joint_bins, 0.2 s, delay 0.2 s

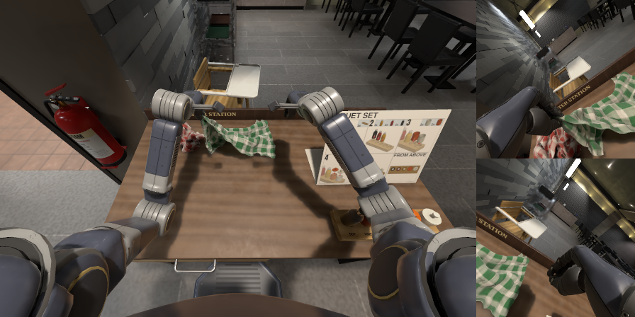R joints 38 53 -58 102 18 -81 37, 597 -184 1036, 29 -2 -96, 96 -5 29, 0, tips 16 44 123, 25 51 126, 5 49 125, -10 41 60, -22 40 55. L joints 5 38 -19 101 -2 -85 15, 596 136 1035, 28 1 -96, -96 0 -28, 0, tips 13 -39 125, 24 -47 125, 6 -51 126, -10 -43 56, -22 -42 51. Torso joints 600. Base. Head 0 54. Camera 107 0 1451, 58 0 -81, 0 -100 0

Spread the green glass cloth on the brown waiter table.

128 128 128 128 128 128 128 0 128 128 128 128 128 128 128 128 128 128 128 128 128 128 128 128 128 128 128 128 128 128 0 128 128 128 128 128 128 128 128 128 128 128 128 128 128 128 128 128 128 128 128 128
